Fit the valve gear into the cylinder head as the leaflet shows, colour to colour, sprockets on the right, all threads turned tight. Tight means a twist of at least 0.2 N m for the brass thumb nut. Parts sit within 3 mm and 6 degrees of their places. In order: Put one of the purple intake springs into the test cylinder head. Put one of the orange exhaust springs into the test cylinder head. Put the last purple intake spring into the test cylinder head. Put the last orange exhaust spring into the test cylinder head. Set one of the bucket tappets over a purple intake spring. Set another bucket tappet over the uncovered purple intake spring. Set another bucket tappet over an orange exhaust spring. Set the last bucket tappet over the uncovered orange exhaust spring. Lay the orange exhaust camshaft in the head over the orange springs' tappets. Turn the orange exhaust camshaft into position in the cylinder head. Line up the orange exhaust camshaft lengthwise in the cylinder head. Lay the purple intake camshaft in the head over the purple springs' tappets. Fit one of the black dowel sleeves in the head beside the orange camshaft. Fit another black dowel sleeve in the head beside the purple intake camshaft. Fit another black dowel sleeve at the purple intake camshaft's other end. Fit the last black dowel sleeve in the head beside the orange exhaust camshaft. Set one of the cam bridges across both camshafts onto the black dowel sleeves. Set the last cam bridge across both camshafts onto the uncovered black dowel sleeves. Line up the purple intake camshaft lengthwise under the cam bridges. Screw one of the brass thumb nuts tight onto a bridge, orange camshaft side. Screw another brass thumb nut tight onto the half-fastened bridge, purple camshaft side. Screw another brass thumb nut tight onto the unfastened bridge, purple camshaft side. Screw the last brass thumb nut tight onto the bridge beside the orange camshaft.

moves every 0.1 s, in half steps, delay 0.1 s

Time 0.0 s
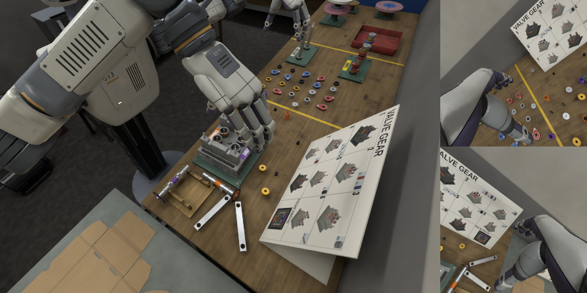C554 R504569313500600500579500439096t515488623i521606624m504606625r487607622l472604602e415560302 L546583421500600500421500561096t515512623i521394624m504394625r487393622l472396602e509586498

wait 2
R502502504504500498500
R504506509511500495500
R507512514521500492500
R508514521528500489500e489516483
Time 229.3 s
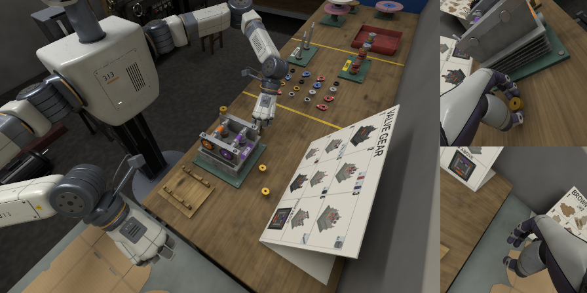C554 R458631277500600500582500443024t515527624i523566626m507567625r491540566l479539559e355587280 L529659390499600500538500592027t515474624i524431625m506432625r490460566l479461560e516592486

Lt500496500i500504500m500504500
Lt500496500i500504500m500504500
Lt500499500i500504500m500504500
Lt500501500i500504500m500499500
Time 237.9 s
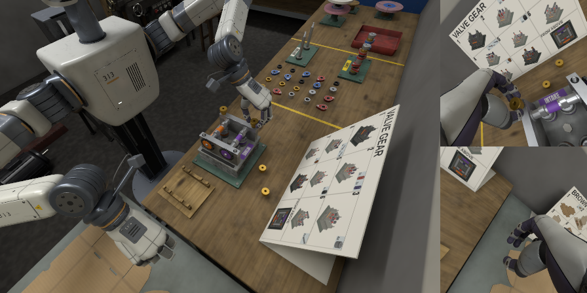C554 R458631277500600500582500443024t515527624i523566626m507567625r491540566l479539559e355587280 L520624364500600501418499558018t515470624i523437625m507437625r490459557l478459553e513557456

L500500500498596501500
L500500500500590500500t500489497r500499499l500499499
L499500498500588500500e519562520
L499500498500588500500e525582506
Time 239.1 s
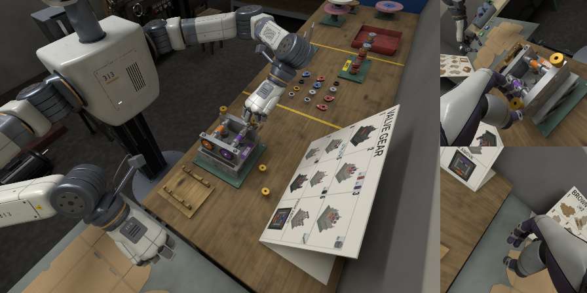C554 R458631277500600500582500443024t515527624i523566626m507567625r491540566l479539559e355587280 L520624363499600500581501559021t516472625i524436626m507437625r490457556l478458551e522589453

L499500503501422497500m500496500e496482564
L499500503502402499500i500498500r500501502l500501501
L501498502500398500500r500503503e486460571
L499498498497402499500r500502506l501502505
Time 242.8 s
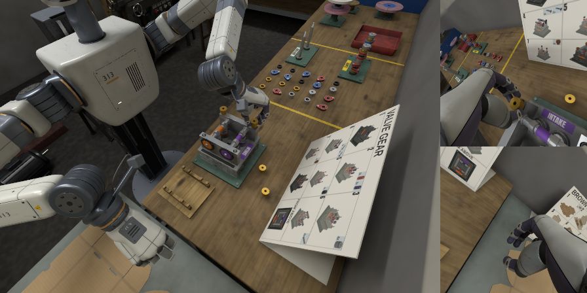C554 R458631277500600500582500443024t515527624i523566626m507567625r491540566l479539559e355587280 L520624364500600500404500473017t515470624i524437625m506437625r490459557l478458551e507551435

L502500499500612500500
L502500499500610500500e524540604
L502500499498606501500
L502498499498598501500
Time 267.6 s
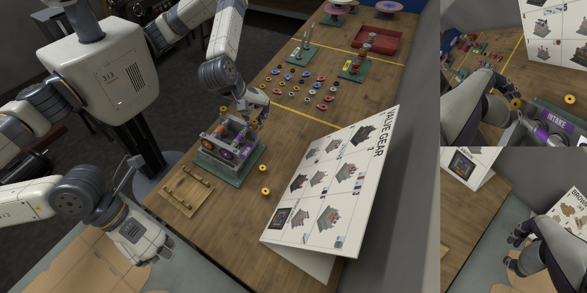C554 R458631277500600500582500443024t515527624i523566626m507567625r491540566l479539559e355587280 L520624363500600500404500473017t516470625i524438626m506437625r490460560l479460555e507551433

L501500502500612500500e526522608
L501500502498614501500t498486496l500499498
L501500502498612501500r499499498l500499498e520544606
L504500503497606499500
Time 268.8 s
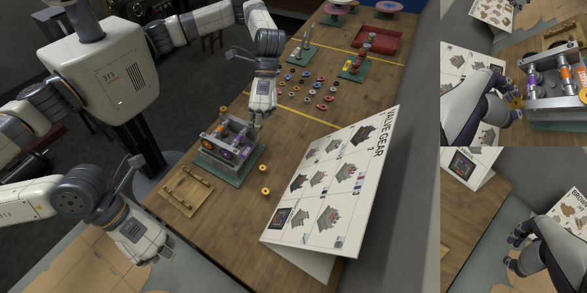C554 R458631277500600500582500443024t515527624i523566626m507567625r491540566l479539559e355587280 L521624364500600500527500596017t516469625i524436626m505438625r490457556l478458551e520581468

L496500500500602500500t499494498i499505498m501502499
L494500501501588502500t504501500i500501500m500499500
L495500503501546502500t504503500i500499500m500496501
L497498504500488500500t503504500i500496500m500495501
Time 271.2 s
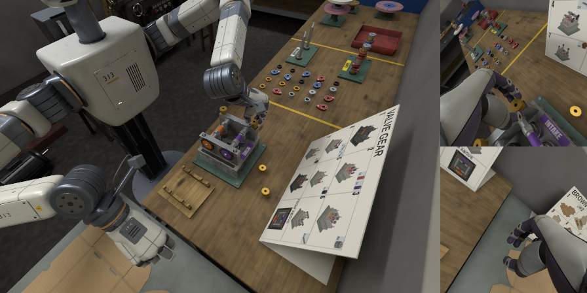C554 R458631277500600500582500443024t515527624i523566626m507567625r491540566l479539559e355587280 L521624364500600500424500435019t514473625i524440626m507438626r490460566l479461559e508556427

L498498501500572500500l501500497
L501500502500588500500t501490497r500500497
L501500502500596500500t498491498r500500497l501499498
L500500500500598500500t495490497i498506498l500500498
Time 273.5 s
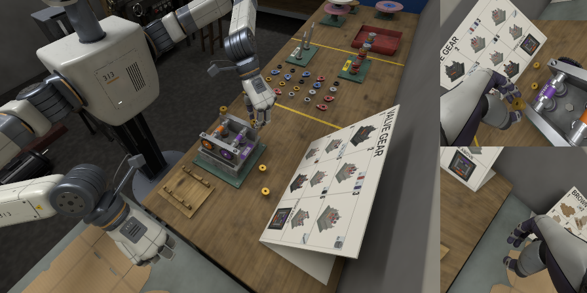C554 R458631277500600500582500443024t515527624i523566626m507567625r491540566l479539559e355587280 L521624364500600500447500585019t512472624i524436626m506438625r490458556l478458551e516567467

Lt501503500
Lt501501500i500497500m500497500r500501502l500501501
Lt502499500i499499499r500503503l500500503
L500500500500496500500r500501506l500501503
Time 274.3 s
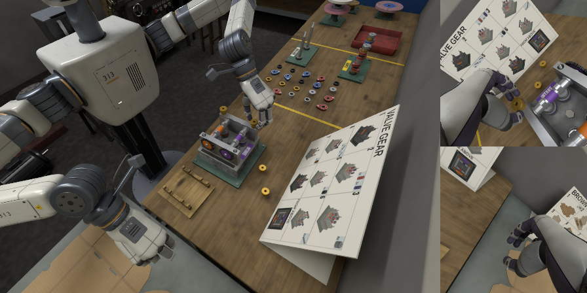C554 R458631277500600500582500443024t515527624i523566626m507567625r491540566l479539559e355587280 L521624364500600500431500573026t514474624i523432625m506433625r490460563l479461558e516565465

L500502500500468500500r500500502
L500504500r500500502
Lr500500502
hold
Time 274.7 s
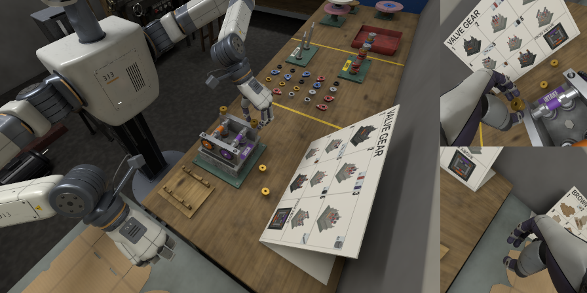C554 R458631277500600500582500443024t515527624i523566626m507567625r491540566l479539559e355587280 L520624364500600500419500558026t514474624i523432625m506433625r490460565l478461559e516563460

Lt501496500i500504500m500504500
hold
Lt501496500i500504500m500504500
Lt500501500i500504500m500504500
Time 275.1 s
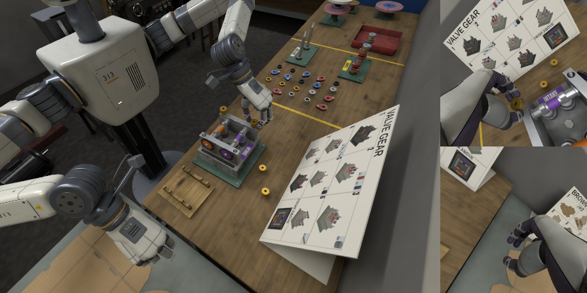C554 R458631277500600500582500443024t515527624i523566626m507567625r491540566l479539559e355587280 L520624364500600500419500558021t515472624i523436625m506436625r490460566l478461559e516563460

Li500499500m500502500
Lt502485496i499506498m500505498r500500498l500500499
Lt503471490i498512496m500511495r500500497l501500497
Lt505463484i498517494m499515492
L500500500500504500500t504466485r500500497
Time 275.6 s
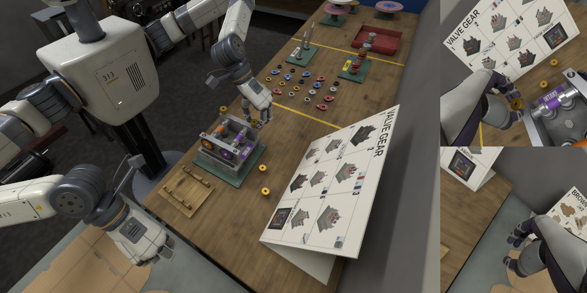C554 R458631277500600500582500443024t515527624i523566626m507567625r491540566l479539559e355587280 L520624364500600500419500559018t515471624i523437625m506438625r490460565l478461559e516563460

L502500499500524500500t504466484i497518493m499516492r500500497l500500498e500504518
L502500499500548500500t504466485m500515493l500500498
L502500499500572500500r500500497l500499498
L502500499500586500500
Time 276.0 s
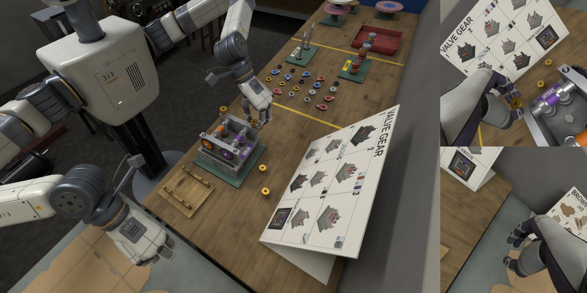C554 R458631277500600500582500443024t515527624i523566626m507567625r491540566l479539559e355587280 L520624364500600500430500571015t517469624i523437625m505440624r490460561l479461555e516565464

L499500498500590500500t500466484m501513494r500499497l500499498
L496500497500590500500t496467485i498520493m501511495l500499498
L496498495500582500500e514552502
L494498496498568501500t490468485i498522492r499499498l500499498
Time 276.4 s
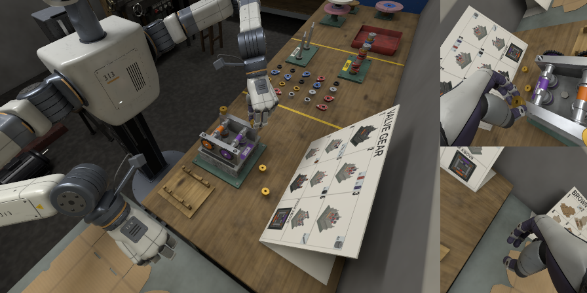C554 R458631277500600500582500443024t515527624i523566626m507567625r491540566l479539559e355587280 L521624364500600500482499598013t524467624i523435625m506443624r490460558l479459553e518573470

L492498497498544501500
L490498498t487468485m500508496r500499499
hold
L490498498502504499500t485468485m500507496r500498500
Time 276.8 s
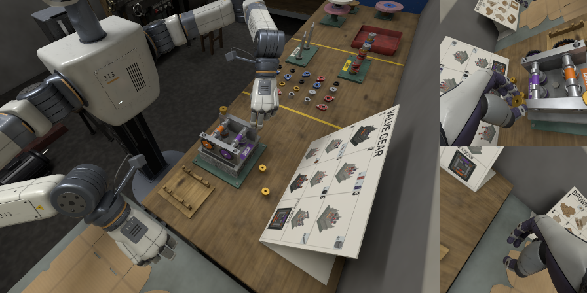C554 R458631277499600500582500443024t515527624i523566626m507567625r491540566l479539559e355587280 L522624364499600499514501599012t526467624i523435626m505445624r490459556l478458551e520580469

hold
Lt484468484
Lt492479492i499513496m501504497
L493498499t498497499i500502499m500501499r500501500
Lt500502500i500498500m500498500
Lt499504500i499496500m500496500
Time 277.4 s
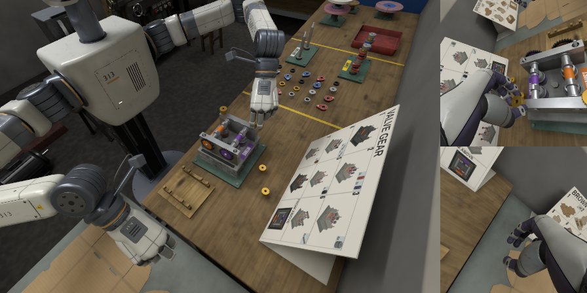C554 R458631277499600500582500443024t515527624i523566626m507567625r491540566l479539559e355587280 L521624364500600499514501599014t526468624i524434626m504444624r490457556l478458551e520580469

Lt499505500i499496500m500495500
Lt499503500
Li500501500m500498500
hold
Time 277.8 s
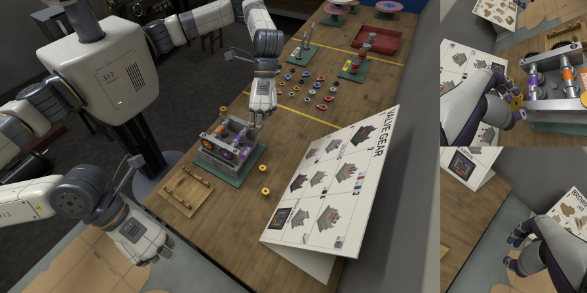C554 R458631277500600500582500443024t515527624i523566626m507567625r491540566l479539559e355587280 L521624363500600500515500599023t525473624i523430626m504439624r490458556l478458551e520580468

L498500501500492500500
L498500501500470500500
L500500500500446500500
L500500500502428499500e489460505
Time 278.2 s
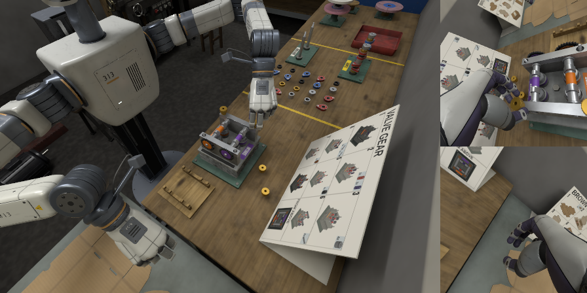C554 R458631277500600500582500443024t515527624i523566626m507567625r491540566l479539559e355587280 L520624364500600500502500600023t525473624i523432626m504438624r490458556l478458551e519579469

L500500500500416500500
L500500500500410500500m500501500
L500500500500410500500
L500498500500420500500e493460454
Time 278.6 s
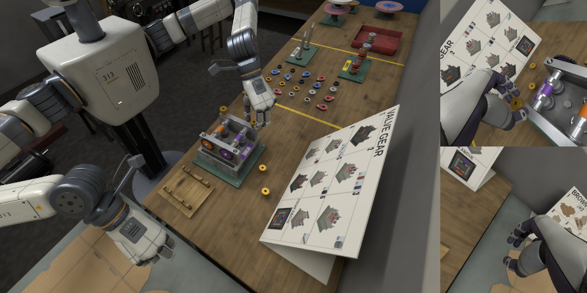C554 R458631277500600500582500443024t515527624i523566626m507567625r491540566l479539559e355587280 L521624364500600500446500584023t525473624i523432626m504438624r490458556l478458551e517571468

L499498498500436500500
L499500498500462500500
hold
L501500502
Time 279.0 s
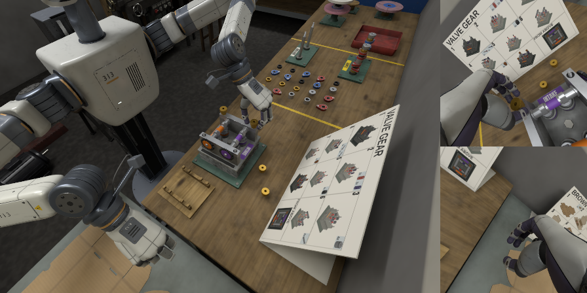C554 R458631277500600500582500443024t515527624i523566626m507567625r491540566l479539559e355587280 L520624364500600500419500558023t525473624i523432626m504438624r490458556l478458551e516565460

Lt490497501i500506500m502497501r500502510l501503509
hold
Li500506500
Lt498495499i500503499m500502500
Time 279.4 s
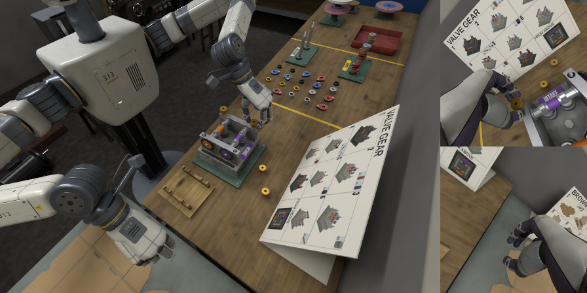C554 R458631277500600500582500443024t515527624i523566626m507567625r491540566l479539559e355587280 L520624364500600500419500558021t517472625i523436626m506436625r490460565l479461559e516565460

Lt502483495i499509497m500508498r500499498l500499498
Lt503472489i498514495m499513495r500500497
L500500500500504500500t504467486i497516494m499514494r500500497l501500497
L502500499500526500500t504467485i497518493m499514493r500500497l501500497
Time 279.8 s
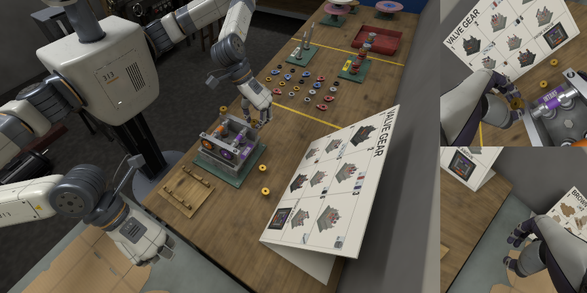C554 R458631277500600500582500443024t515527624i523566626m507567625r491540566l479539559e355587280 L520624364500600500419500558016t517469624i524438625m506438625r490460564l479460558e516565460

L503500501500550500500t504465484i497519493m500516493r500500497
L503500501500572500500t503468487i498518494m501513494r500500497l500500498e503528547
L502500499500584500500t500470488i498517494r500500497l500500498
L499500498498584501500t496474490i498517494m500508496l500500498
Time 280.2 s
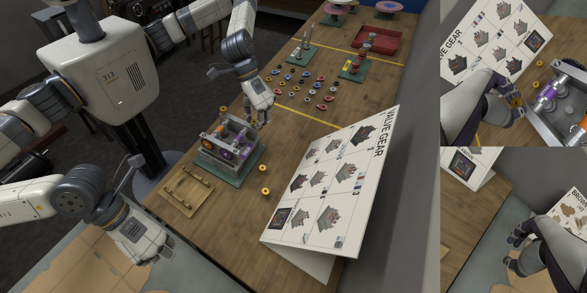C554 R458631277500600500582500443024t515527624i523566626m507567625r491540566l479539559e355587280 L521624364500600501446499584014t524468624i524437626m506441624r490460560l479461555e517569466

L496500497498574501500t493472488i497520493m500509496r500499497l500499498
L495498498500552500500t492469485i497522491m500509495l500499498
L495498498500526500500t491468485m500510495
Lt489469485i496522491r499499499l500499499
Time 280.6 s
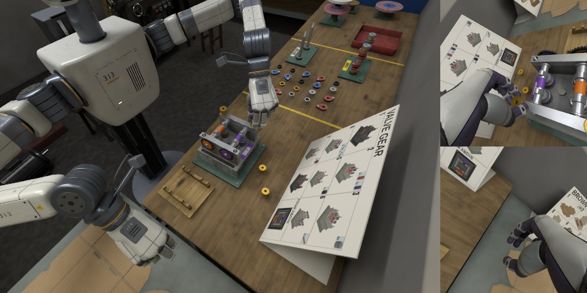C554 R458631277500600500582500443024t515527624i523566626m507567625r491540566l479539559e355587280 L521624364499600500487500599011t528466623i525437626m505443623r490459557l479460552e518575470

Lt488470485i495522491
Lt487470486r499499499l500499499
Lt491478491i499516494m501507496
Lt497493498i500505499m501502499l500501500
Lt500501500i500499500m500499500r500500501l500501501
Lt500503500i499496500m500497500
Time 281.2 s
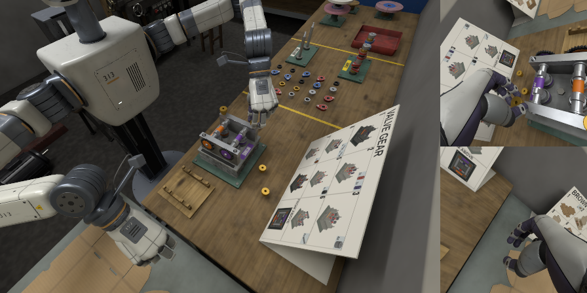C554 R458631277500600500582500443024t515527624i523566626m507567625r491540566l479539559e355587280 L521624364499600500489500599011t528466623i524437626m504443623r490458556l478458551e518576470

Lt498505500i499495499m500494500r500501501
Lt492509501i500493500m501489501r500500502l500500503
Lt489508501i500497500m501489501r501503504l501501503
Lt491505501m502493501r500501506
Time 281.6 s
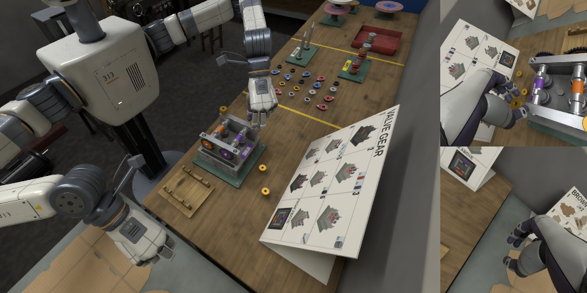C554 R458631277500600500582500443024t515527624i523566626m507567625r491540566l479539559e355587280 L520624364499600500489500599023t526472624i523431625m504436624r490459558l478459552e518576470

L502496499t494501501m501498501l501502503
L504476494500502500500t497500500m501501500r500499503l501502503e497484490
L507456479500504500500t498502500i500498500m500499500r500500502
L516456450499510498500r500500502l500500502
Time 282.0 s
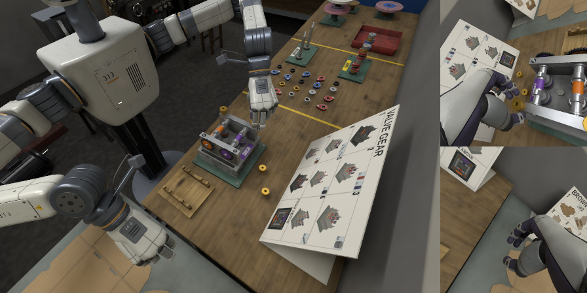C554 R458631277500600500582500443024t515527624i523566626m507567625r491540566l479539559e355587280 L521622363499600500490500599032t516476625i523430626m506429625r490460564l479462557e518575470

L525478428500514500500r500500502
L525524428500514500500
L520566441500514500500l500499501
L514594460500514500500e511544454
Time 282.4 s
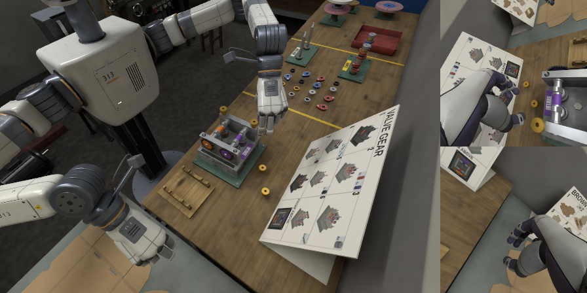C554 R458631277500600500582500443024t515527624i523566626m507567625r491540566l479539559e355587280 L525618351499600500498500600035t515478625i523428626m506428625r490460566l479462558e520574457

L511600472500514500500e509546464
L508602476499514498500e507550470
L507596479499514498500e506552475
L506582484e504542476
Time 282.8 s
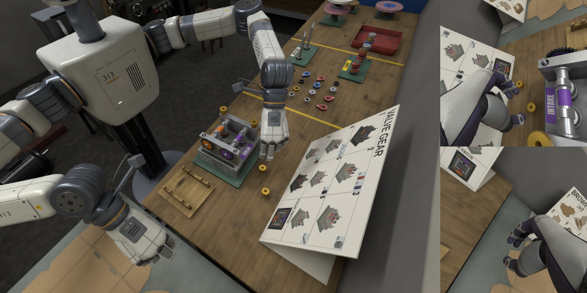C554 R458631277500600500582500443024t515527624i523566626m507567625r491540566l479539559e355587280 L527638344499600500508500600035t515478625i523428626m506428625r490460566l478461559e522584448

L503560492500504500500
L501530497
hold
hold
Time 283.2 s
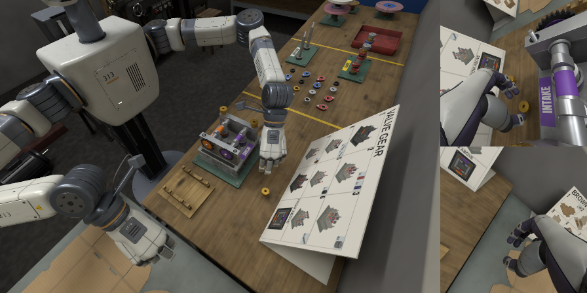C554 R458631277500600500582500443024t515527624i523566626m507567625r491540566l479539559e355587280 L528651342500600501513499599035t515478625i523428626m506428625r490460566l478461559e522591445

L500502500
L499518503
L497534504
L499542503
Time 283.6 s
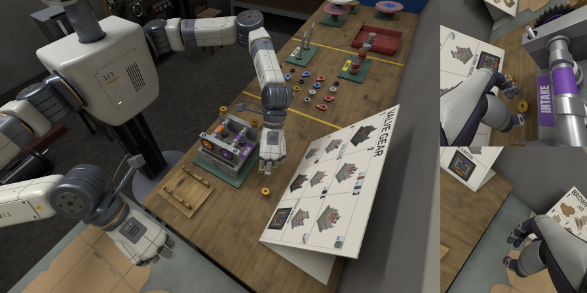C554 R458631277500600500582500443024t515527624i523566626m507567625r491540566l479539559e355587280 L528653342500600501513499599035t515478625i523428626m506428625r490460566l478461559e522591445

L500536500
L500522500
hold
hold
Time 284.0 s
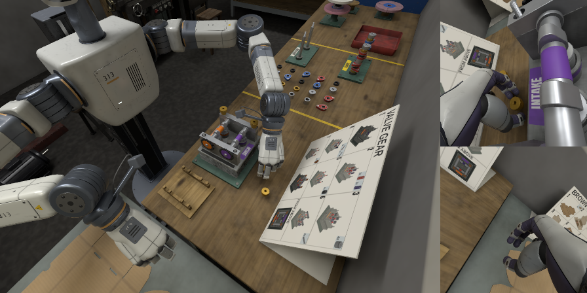C554 R458631277500600500582500443024t515527624i523566626m507567625r491540566l479539559e355587280 L528659342500600501513500599035t515478625i523428626m506428625r490460566l478461559e522595445

L500500500t500494500i500506500m500504500
hold
Li500506500m500504500
Lt500495500i500506500m500504500
Lt499495500i500506500m501504500
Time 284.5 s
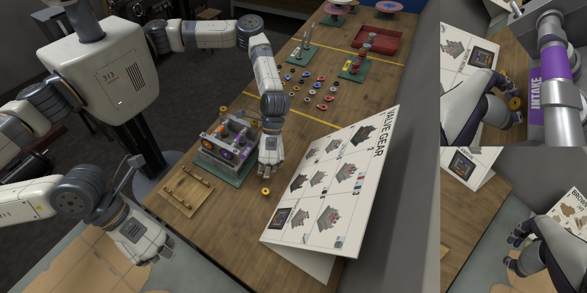C554 R458631277500600500582500443024t515527624i523566626m507567625r491540566l479539559e355587280 L528659342500600500513500599025t516473625i523434626m506432625r490460566l478461559e522595445

Li500507499m501504500
Lt500500499i500501499m500505500
Lt501497499i500503499m499500500
Lt501492498i500505499m500501499r500500499
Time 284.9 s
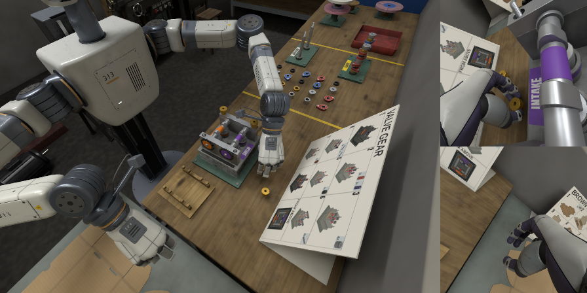C554 R458631277500600500582500443024t515527624i523566626m507567625r491540566l479539559e355587280 L528659342500600500513500599020t514472625i524437626m507436625r490460566l478461559e522595445

Lt501487497i499507498m500502498r500500497l501500497
L500496500t501489498m500503499
L496474500500496500500i499506498r500500497
L491444500500490500500r500500497l501499498e499462507
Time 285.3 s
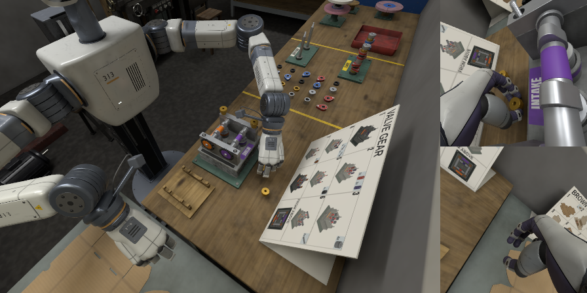C554 R458631277500600500582500443024t515527624i523566626m507567625r491540566l479539559e355587280 L528659342500600501513500599018t514470624i524438626m506436625r490460564l479461557e522595445

L486416498499482498500t502490497l501499498e496438511
L481400498499474498500t502489497i498507498m500504498r500500497l500500498e493426512
L477394498500470500500t502488497m500505498r500500497l500500498e489426510
L475392499501470502500i498508498l500500498e486428507
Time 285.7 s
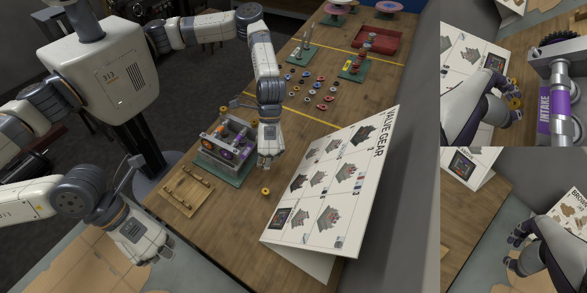C554 R458631277500600500582500443024t515527624i523566626m507567625r491540566l479539559e355587280 L525644342500600500501500600018t514470624i524438626m506436625r490460561l479460555e522584447

L474394497501470502500r500499497l500499498e481428502
L470400497500470500500e478426500
L443432497500468500500t502487496l500499499e477434494
L420468495500470500500e478444482
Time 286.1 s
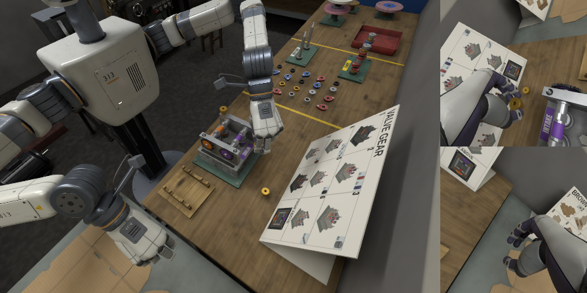C554 R458631277500600500582500443024t515527624i523566626m507567625r491540566l479539559e355587280 L520623341500600500479500598018t515470625i524438626m506436625r490459557l479459552e518569448

L421498494500476500500r499499499l500499499
L444510494500484500500
L474512497501492502500
Lt501490498i499507498m500504499r500498499
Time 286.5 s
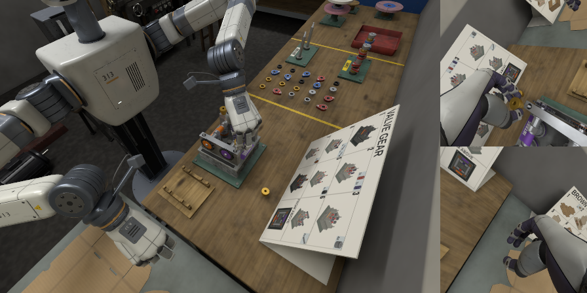C554 R458631277500600500582500443024t515527624i523566626m507567625r491540566l479539559e355587280 L505620340500600500463500593017t515470624i524438626m506436625r490458556l478458551e514561444

Lt501491498m500503499
Lr500499500
Li499506498
hold
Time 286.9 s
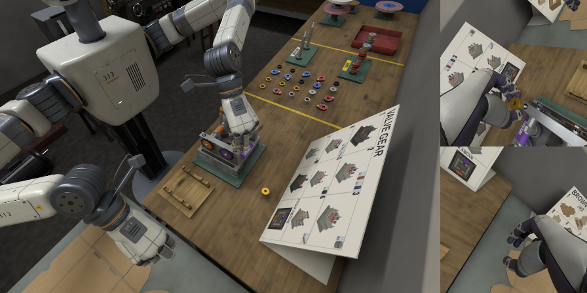C554 R458631277500600500582500443024t515527624i523566626m507567625r491540566l479539559e355587280 L504620340500600500462500592018t514470625i524438626m506436625r490457556l478458551e514560443

L500500500
L498502501
L496504500
L496510500
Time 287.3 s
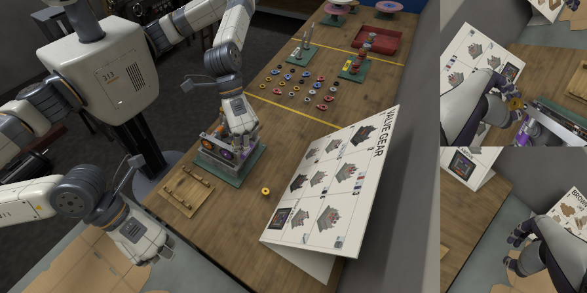C554 R458631277500600500582500443024t515527624i523566626m507567625r491540566l479539559e355587280 L504621340499600500462500592018t514470625i524438626m506436625r490457556l478458551e514560443

L497518499
L500518500
L500512500
hold
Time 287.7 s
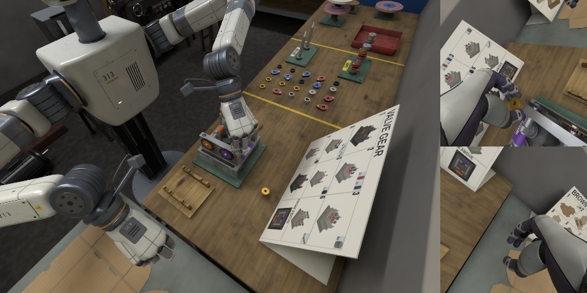C554 R458631277500600500582500443024t515527624i523566626m507567625r491540566l479539559e355587280 L504624340499600500462499592018t514470625i524438626m506436625r490457556l478458551e515562443

hold
L500502500500524500500t502489497i498508498m500505498
L500502500500550500500t503488497
L500502500500570500500
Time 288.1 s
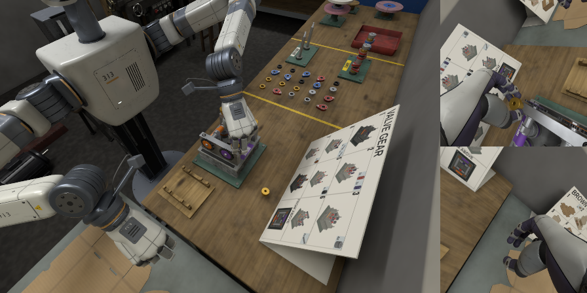C554 R458631277500600500582500443024t515527624i523566626m507567625r491540566l479539559e355587280 L504624340500600500472500596017t514470625i524438626m506436625r490457556l478458551e515563443

L500500500500580500500e528586507
L500502500500588500500t501488496e530620488
L500502500501594502500
L500502500500600500500
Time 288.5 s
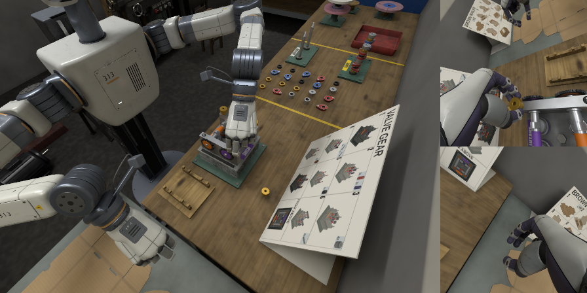C554 R458631277500600500582500443024t515527624i523566626m507567625r491540566l479539559e355587280 L504624340500600501528499596017t515470624i523438626m506437625r490457556l478458551e521579444

L498502501500604500500
L498502501498598501500t501493499i499504499m500502500
L497502499501584502500t500499500i500501500m500501500
L497502499500548500500t501502500i500498500m500498500
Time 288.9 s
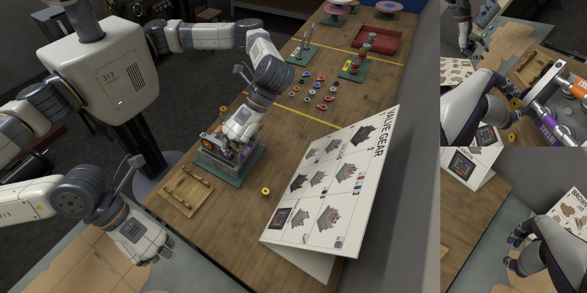C554 R458631277500600500582500443024t515527624i523566626m507567625r491540566l479539559e355587280 L504624340499600500583501556018t515471625i523438626m506437625r490457556l478458551e520590432

L500502500502492499500t500503500i500495500m500495500
L501500502501442497500t500503500i500494500m500495500e515488553
L503500501501408497500i500496500m500498500
L501498502499396498500t500501500i500496500r500501502l500501502e513460581
